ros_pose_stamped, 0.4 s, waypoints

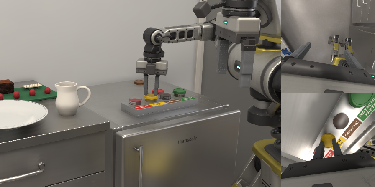R 269 -438 66, 1 -1 -100, -94 35 -1, 26. L 270 301 310, 0 0 -100, 0 -100 0, 110. Base. Camera 631 1137 516, -19 -94 -27, -98 19 3
right_pose: {position: {x: 0.2691, y: -0.4380, z: 0.0656}, orientation: {x: -0.569, y: 0.822, z: -0.006, w: 0.001}}
right_gripper: {position: 0.0264}
left_pose: {position: {x: 0.2701, y: 0.3006, z: 0.3096}, orientation: {x: 1.000, y: 0.000, z: 0.001, w: 0.001}}
left_gripper: {position: 0.1100}
base: {forward: 0.0000, left: 0.0000, turn_left: 0.000}

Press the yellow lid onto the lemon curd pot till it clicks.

right_pose: {position: {x: 0.2687, y: -0.4393, z: 0.0587}, orientation: {x: -0.570, y: 0.822, z: -0.001, w: 0.000}}
left_pose: {position: {x: 0.2712, y: 0.2992, z: 0.3095}, orientation: {x: 1.000, y: 0.000, z: 0.000, w: 0.000}}
